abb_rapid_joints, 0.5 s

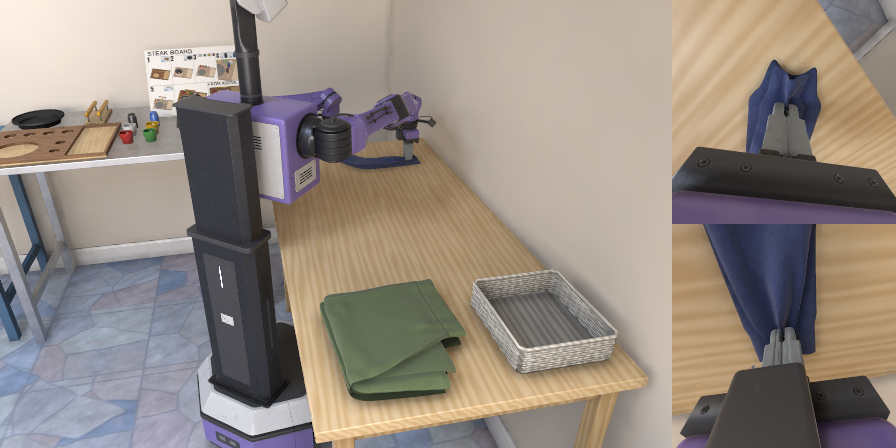R joints 93 13 56 35 -37 -80 -92, 701 -209 22, 11 3 -99, 73 67 10, 4. L joints 75 14 103 60 34 105 85, 632 81 21, 12 2 -99, 95 -28 10, 4. Torso joints 668. Base. Camera -1122 -932 815, 76 44 -49, 49 -87 -2
T_ROB_R: MoveAbsJ [93.4,12.7,55.9,34.9,-37.4,-80.4,-92.3], vmax, fine, tool0;
T_ROB_R: g_MoveTo 4.3;
T_ROB_L: MoveAbsJ [74.6,14.4,103.2,60.5,34.1,104.8,85.1], vmax, fine, tool0;
T_ROB_L: g_MoveTo 3.8;
Set_torso [667.8];
Set_base [0.0,0.0,0.0];

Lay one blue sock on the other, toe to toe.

T_ROB_R: MoveAbsJ [90.4,8.7,57.1,25.8,-34.4,-86.0,-93.9], vmax, fine, tool0;
T_ROB_R: g_MoveTo 19.3;
T_ROB_L: MoveAbsJ [75.2,12.6,103.1,56.2,35.8,106.0,82.1], vmax, fine, tool0;
T_ROB_L: g_MoveTo 4.7;
